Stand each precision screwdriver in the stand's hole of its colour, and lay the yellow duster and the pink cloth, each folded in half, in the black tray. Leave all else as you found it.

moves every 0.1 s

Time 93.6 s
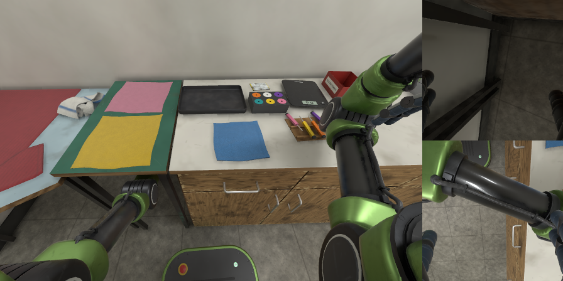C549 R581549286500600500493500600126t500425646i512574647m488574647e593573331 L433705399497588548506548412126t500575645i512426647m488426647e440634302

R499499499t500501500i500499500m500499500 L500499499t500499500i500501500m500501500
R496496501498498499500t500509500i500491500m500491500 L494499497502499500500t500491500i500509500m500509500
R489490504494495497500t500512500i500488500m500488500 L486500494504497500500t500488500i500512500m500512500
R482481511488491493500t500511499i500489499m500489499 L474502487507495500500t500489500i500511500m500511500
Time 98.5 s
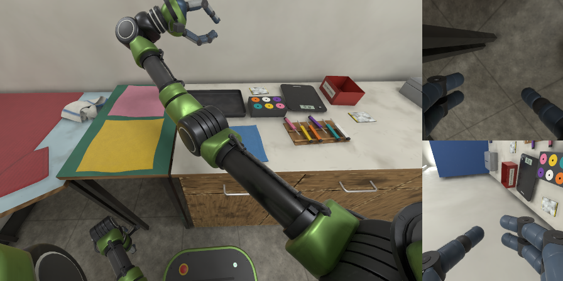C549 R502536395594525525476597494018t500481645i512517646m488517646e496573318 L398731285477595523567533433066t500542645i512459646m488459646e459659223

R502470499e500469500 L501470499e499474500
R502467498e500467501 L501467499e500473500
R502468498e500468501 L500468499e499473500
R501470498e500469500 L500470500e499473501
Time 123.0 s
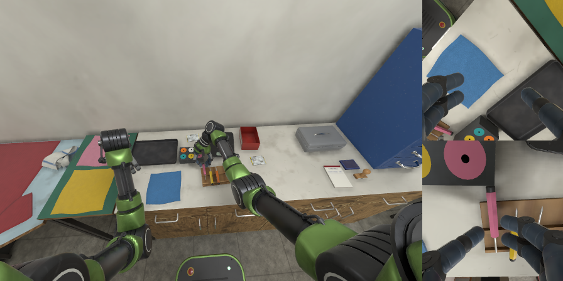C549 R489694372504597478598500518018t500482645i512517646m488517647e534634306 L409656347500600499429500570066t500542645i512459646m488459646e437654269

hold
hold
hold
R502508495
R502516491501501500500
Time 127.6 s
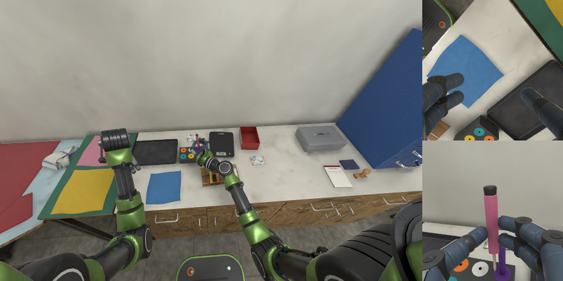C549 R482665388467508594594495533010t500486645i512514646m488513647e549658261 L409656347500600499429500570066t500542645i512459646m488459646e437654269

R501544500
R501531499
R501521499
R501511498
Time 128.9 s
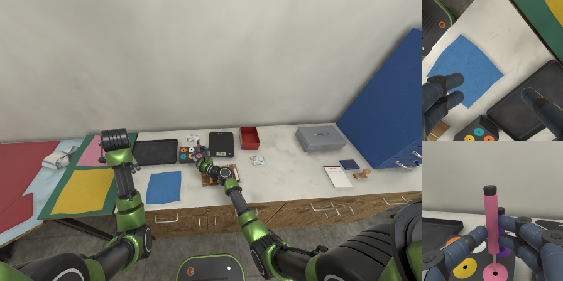C549 R482681388467509594594496533010t500486645i512514646m488513647e548658262 L409656347500600499429500570066t500542645i512459646m488459646e437654269

R500511499
R500514499
R501518499
R501520499
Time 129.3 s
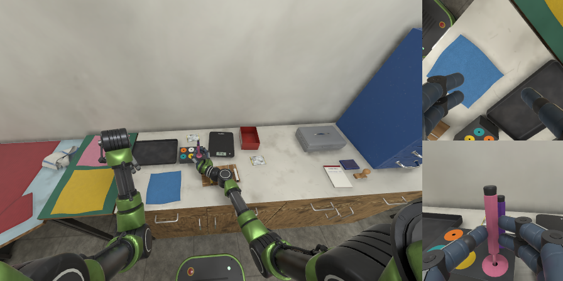C549 R482686388467510594594496533010t500486645i512514646m488513647e548658263 L409656347500600499429500570066t500542645i512459646m488459646e437654269

R501519499
R500516499
R500510499
hold
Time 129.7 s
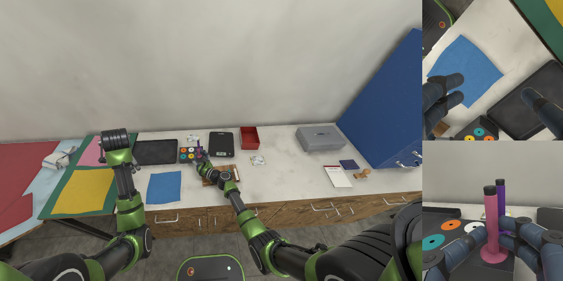C549 R482692388467510594594496533010t500486645i512514646m488513647e547657265 L409656347500600499429500570066t500542645i512459646m488459646e437654269

hold
hold
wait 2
Rt500504499i500497499m500497499
Rt500500501i500499500m500499500
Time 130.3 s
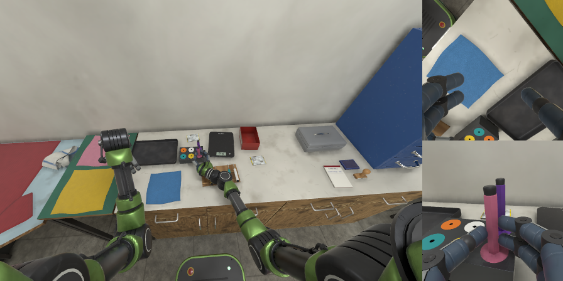C549 R482692388467510594594496533010t500486645i512514646m488513647e547657265 L409656347500600499429500570066t500542645i512459646m488459646e437654269

Rt500499500i500502500m500502500
Rt500498499i500503500m500503500
Rt500498499
hold
Rt500498500i500499500m500502500
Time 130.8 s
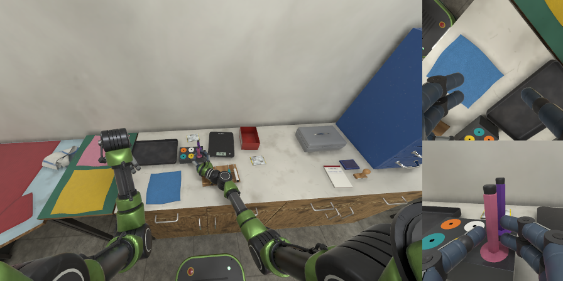C549 R482692388467510594594496533017t500483645i512517646m488516647e547657265 L409656347500600499429500570066t500542645i512459646m488459646e437654269

Ri500500501
hold
Rt500499500
R503497493500500499500
R507493482501500498500
R513486473504498495500
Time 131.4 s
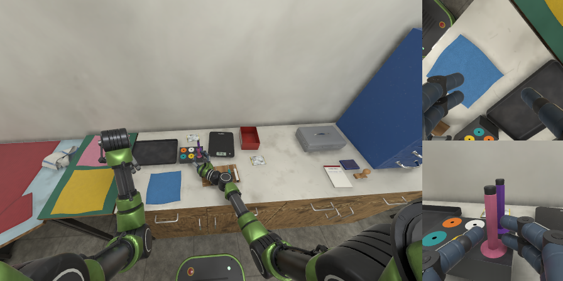C549 R484691385467510594594495533019t500481645i512517647m488517647e548658263 L409656347500600499429501570066t500542645i512459646m488459646e437654269

R519478468508496489500
R531476468511493483500
R545481469514491477500
R557490471515489474500
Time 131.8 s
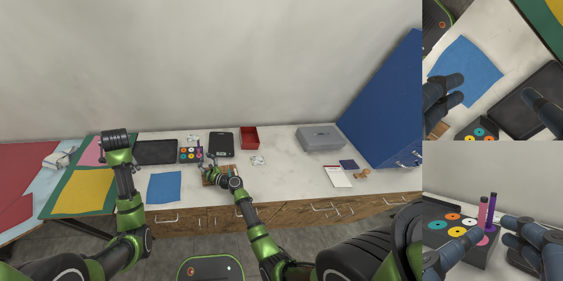C549 R492684376462506592589475538019t500481645i512517647m488517647e554660250 L409656347500600499429500570066t500542645i512459646m488459646e437654270

R564496473515489472500
R567500473515488471500
R568501473514488471500
R568501473513488470500
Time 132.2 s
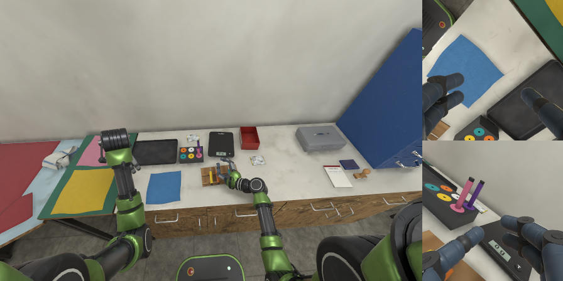C549 R517684366450505586566438542019t500481645i512517647m488517647e555660240 L409656347500600499429500570066t500542645i512459646m488459646e437654270

R568500474512488469500
R568500474510487468500
R568501474509487468500
R568502474508486468500
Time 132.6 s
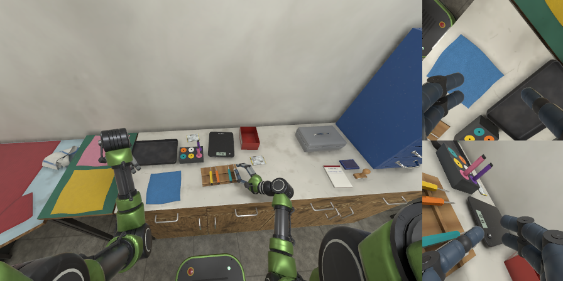C549 R539684357441515579532414540019t500481645i512517647m488517647e553659237 L409656347500600499429500570066t500542645i512459646m488459646e437654270

R567502474507486467500
R567502474505485466500
R567502474504485466500
R567503474503485467500
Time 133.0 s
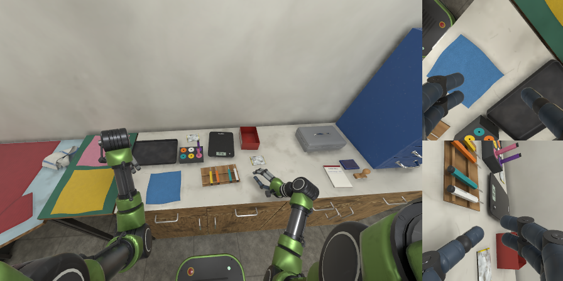C549 R562686348437534570490407536019t500481645i512517647m488517647e552660240 L409656347500600499429500570066t500542645i512459646m488459646e437654270

R567503474501485467500
R566504474499485467500
R566504475498485467500
R565505475497485467500
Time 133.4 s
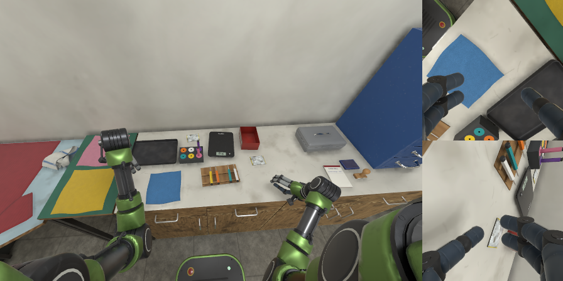C549 R584688339444557560451419532019t500481645i512517647m488517647e554660245 L409656347500600499429500570066t500542645i512459646m488459646e437654270

R566505475495486468500
R565506474494486469500
R565506475492486470500
R565506475491487470500
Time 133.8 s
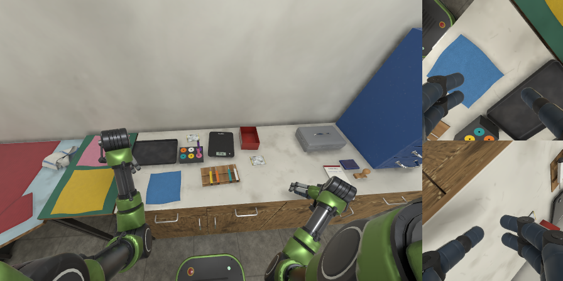C549 R607690330459578547421444526019t500481645i512517647m488517647e557660248 L409656347500600499429500570066t500542645i512459646m488459646e437654270

R565507475490487471500
R565507475489488473500
R565508476488488474500
R564508476488489476500
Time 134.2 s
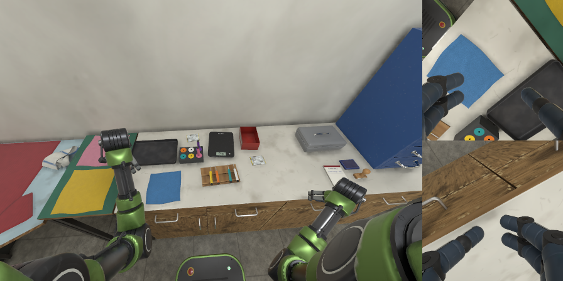C549 R629693322481593532406474519019t500481645i512517647m488517647e561659251 L409656347500600499429500570066t500542645i512459646m488459646e437654270

R562508477487490477500
R555508479488492480500
R545506483490494484500
R531504489493495489500
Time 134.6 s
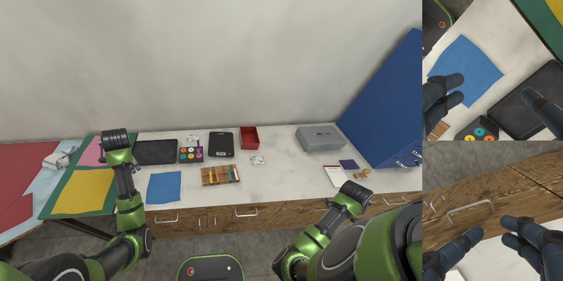C549 R647696314499598518401496513019t500481645i512517647m488517647e564659253 L409656347500600499429500570066t500542645i512459646m488459646e437654270

R517502494
hold
hold
hold
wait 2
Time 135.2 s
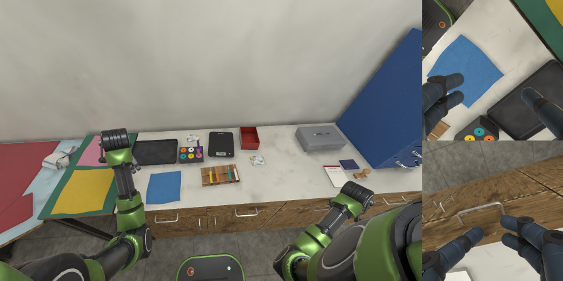C549 R650697314502599516401500511019t500481645i512517647m488517647e565659254 L409656347500600499429500570066t500542645i512459646m488459646e437654270

hold
R499500500
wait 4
R499495499e500495501 L499495499e500495501
R500487499e501487501 L499487499e500487501
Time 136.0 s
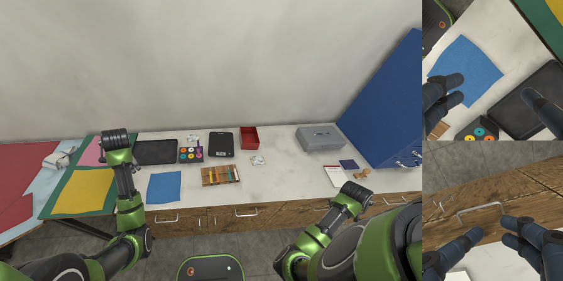C549 R650697314502599516401500511019t500481645i512517647m488517647e565659254 L409656347500600499429500570066t500542645i512459646m488459646e437654270

R500477499e501479501 L500477499e500479501
R500469499e501474501 L500470499e499474503
R499467498e501473501 L500468498e499472503
R499469499e501473501 L499470499e499472502
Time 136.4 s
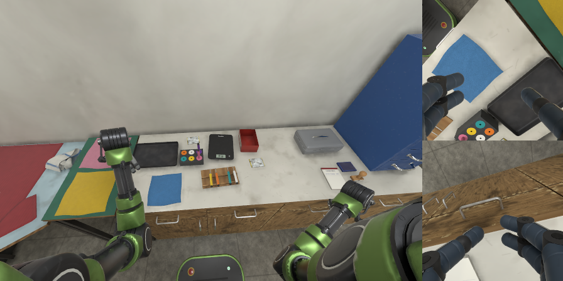C549 R650695314502599516401500511019t500481645i512517647m488517647e565659254 L409654347500600499429500570066t500542645i512459646m488459646e437653270

R500471499e501473501 L499471499e500472502
R500472499e501473501 L499472499e500473501
R500476499e500473500 L500476499e500474499
R499485499e499478500 L500484499e501480496
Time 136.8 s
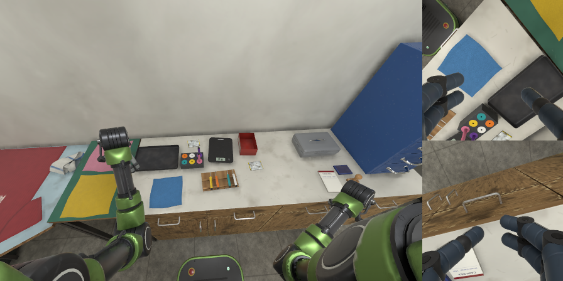C549 R650695314502599516401500511019t500481645i512517647m488517647e566658254 L409654347500600499429500570066t500542645i512459646m488459646e436652270

R499493499
hold
hold
hold
B500502501
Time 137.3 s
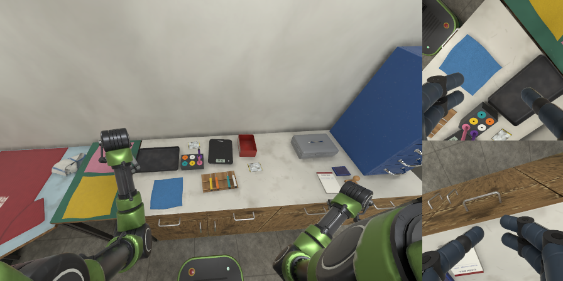C549 R650697314502599516401500511019t500481645i512517647m488517647e565659254 L409656347500600499429500570066t500542645i512459646m488459646e437654270

B501507503
B503517506
B505527511
B507537515
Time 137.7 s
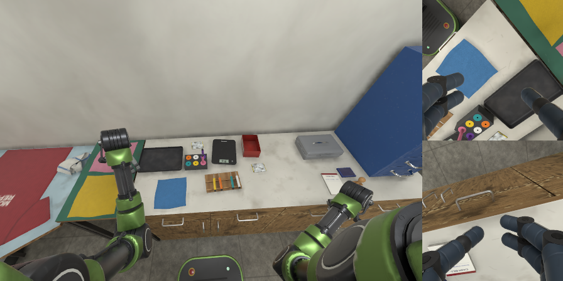C549 R648698314501599516401500511019t500481645i512517647m488517647e560659255 L408655347499600499429500570066t500542645i512459646m488459646e432654270

B508546518
B509553521
B510558524
B511562525
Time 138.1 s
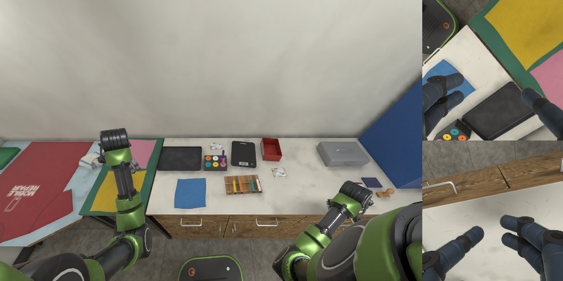C549 R649697314502599516401500511019t500481645i512517647m488517647e565659253 L408656347500600499429500570066t500542645i512459646m488459646e436654269

B511565526
B511566526
B511565526
B510562525
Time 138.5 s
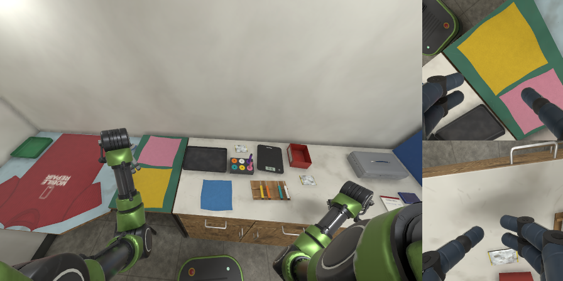C549 R650697314502599516401500511019t500481645i512517647m488517647e565659253 L409656347500600499429500570066t500542645i512459646m488459646e437654269

B509558524
B509552521
B508544518
B507536515
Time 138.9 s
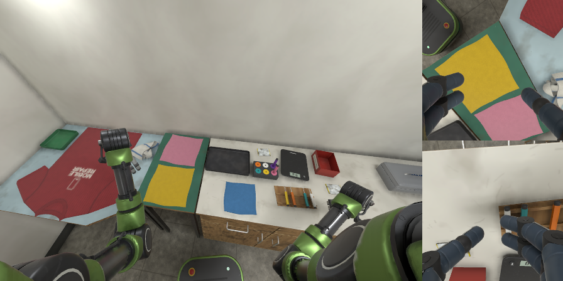C549 R651696314502599516401501511019t500481645i512517647m488517647e564659254 L409656347500600499429501570066t500542645i512459646m488459646e436654269

B505527511
B503517507
hold
hold
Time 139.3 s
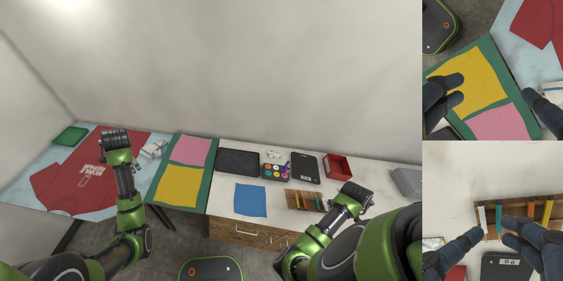C549 R651696314503599516401501511019t500481645i512517647m488517647e567659253 L410656347500600499429501570066t500542645i512459646m488459646e439654269

hold
hold
hold
hold
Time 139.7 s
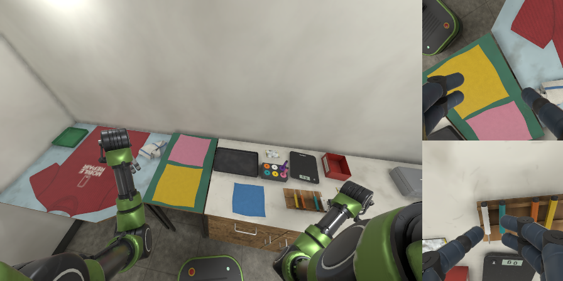C549 R649697314502599516401500511019t500481645i512517647m488517647e564659254 L408655347500600499429500570066t500542645i512459646m488459646e436654270

hold
hold
hold
hold
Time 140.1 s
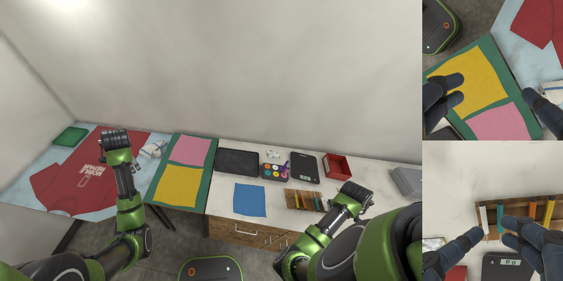C549 R650697314502599516401500511019t500481645i512517647m488517647e566659254 L409656347500600499429500570066t500542645i512459646m488459646e437654270

R504506505499500500500
R508513512497500500500
R513522519495500501500
R515530523493500501500
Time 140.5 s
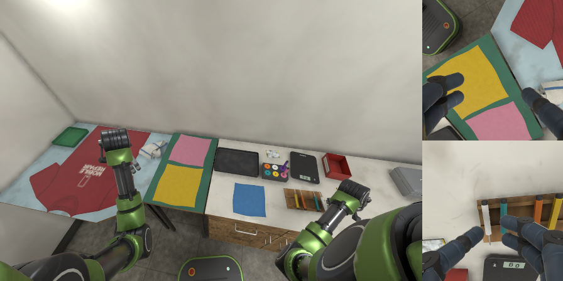C549 R652701317502599513401500511019t500481645i512517647m488517647e568658257 L409656347500600499429500570066t500542645i512459646m488459646e437654270

R514532522494500501500
R511531517495500501500
R507524510497500500500
R503516504
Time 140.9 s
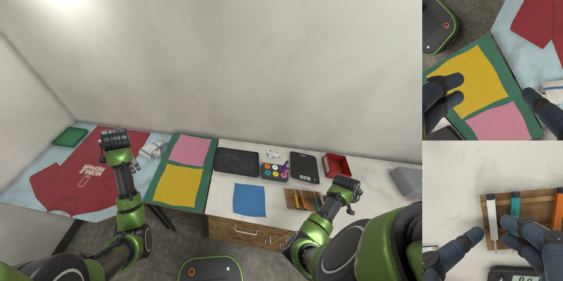C549 R656711323500600506401499511019t500481645i512517647m488517647e575656263 L409656347500600499429500570066t500542645i512459646m488459646e436654269

R500508501
R499503499
hold
hold
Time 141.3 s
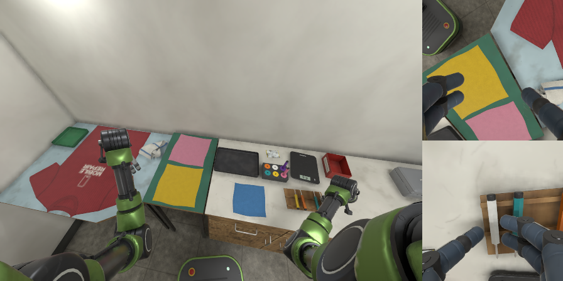C549 R657714324501600506401500511019t500481645i512517647m488517647e575655264 L409656347500600499429500570066t500542645i512459646m488459646e437654270

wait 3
R500498499
hold
hold
R500507502
R499516505
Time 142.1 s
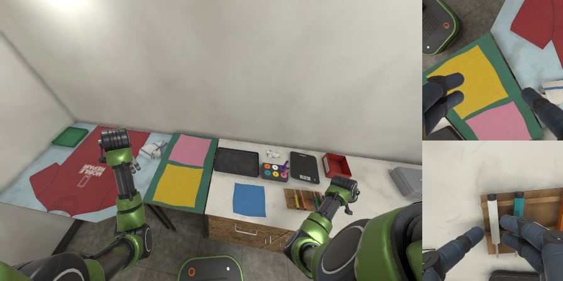C549 R657714324501600506401500511019t500481645i512517647m488517647e575655264 L409656347500600499429500570066t500542645i512459646m488459646e437654270

R499523506
R499523504
R499519502
R499513500
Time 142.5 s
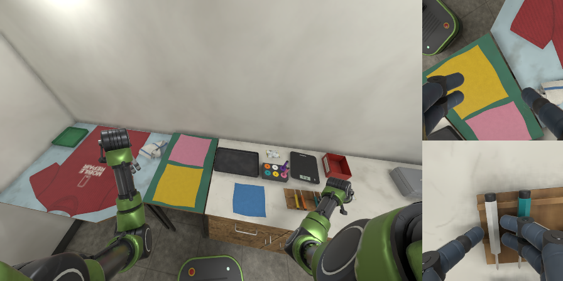C549 R657722326501600506401500511019t500481645i512517647m488517647e576655266 L409656347500600499429500570066t500542645i512459646m488459646e437654269

R499507500
hold
hold
Rt500504500i500496500m500495500
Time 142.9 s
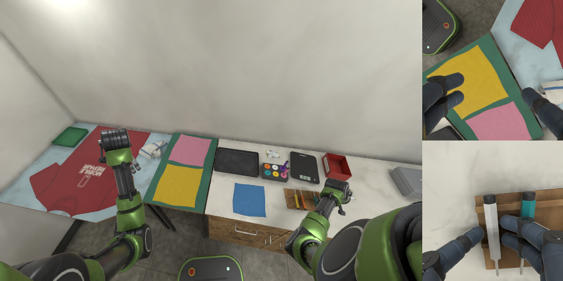C549 R657724326501600506401500511019t500481645i512517647m488517647e577655266 L409656347500600499429500570066t500542645i512459646m488459646e437654270

R500499499t500505500i500495500
Ri500495500m500495500
Rt500499500i500494500m500494500
Rt500503499i500498499m500497499
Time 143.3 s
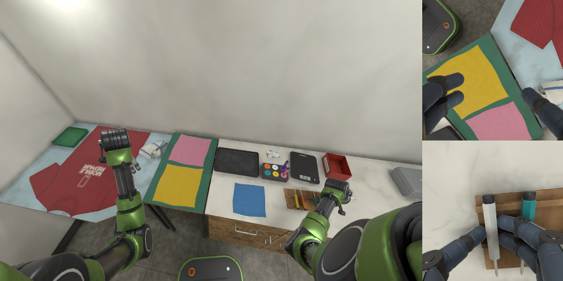C549 R657724326501600506401500511012t500484646i512513647m488513647e577655266 L409656347500600499429500570066t500542645i512459646m488459646e437654269

Rt500507497i500496498m500496498
Rt500511496i500495497m500495497
Rt500509496
Rt500509497i500494498m500494498
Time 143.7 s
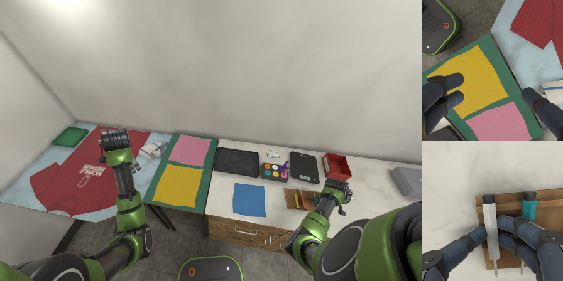C549 R657724326501600506401500511010t500486645i512513647m488513647e577655266 L409656347500600499429500570066t500542645i512459646m488459646e437654269

Rt500508497
hold
hold
R499488499499499499500
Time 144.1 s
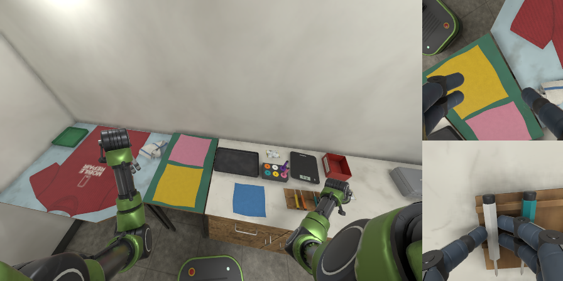C549 R657724326501600506401500511010t500486645i512513647m488513647e577655266 L409656347500600499429500570066t500542645i512459646m488459646e437654269

R499476499497497496500
R498463500494492492500
R495454501491487488500
R490445504488482484500
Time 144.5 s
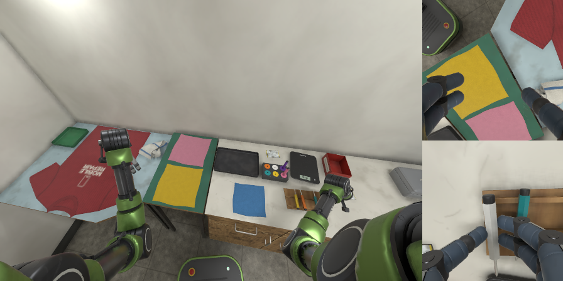C549 R657716326506600502400506505010t500486645i512513647m488513647e574656265 L409656347500600499429500570066t500542645i512459646m488459646e436654269

R484439507485480482500
R473439512484478480500
R464444517483477479500
R453455523483477479500
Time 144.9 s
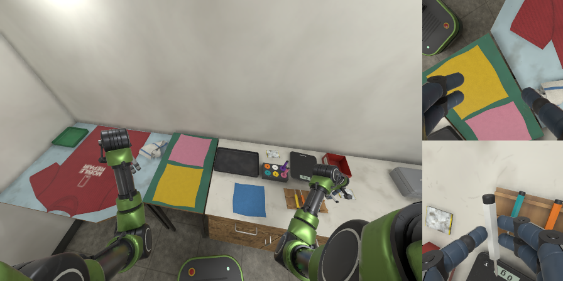C549 R650694330532594488407528476010t500486645i512513647m488513647e566657262 L409656347500600499429500570066t500542645i512459646m488459646e437654269

R445466527483477479500
R439478530483477479500
R437488531483477479500
R437495531484477479500i500493497m500493497
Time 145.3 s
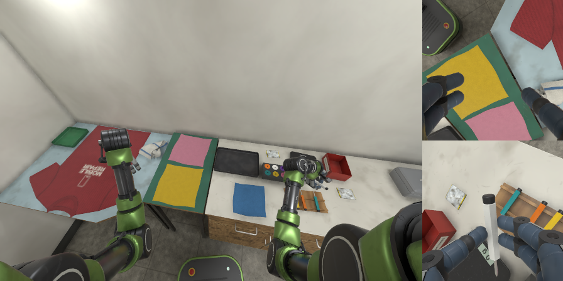C549 R634685338555582483424540449010t500486645i512513647m488513647e559659258 L409656347500600499429500570066t500542645i512459646m488459646e437654269

R439499530484478480500
R441501529485479481500
R443502527485480482500
R443502528485479482500
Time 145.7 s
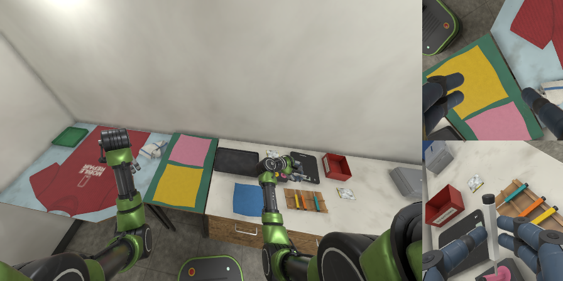C549 R611684350579560487454543422010t500486645i512513646m488513646e555659257 L409656347500600499429500570066t500542645i512459646m488459646e437654269

R441502529485478481500
R439502530484477480500
R440504533484477479500
R452509539483477479500
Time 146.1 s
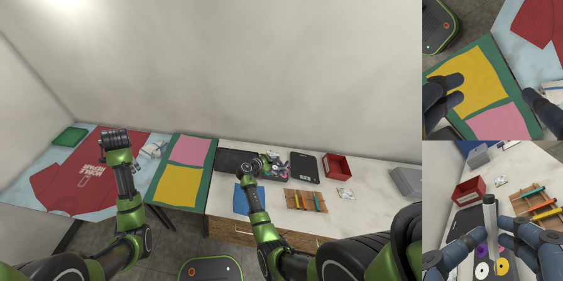C549 R594684359591542498481536408010t500486645i512513646m488513646e552659260 L409656347500600499429500570066t500542645i512459646m488459646e437654269

R470516544483477479500
R501523541484477480500
R526526534485478481500
R540525524486481484500
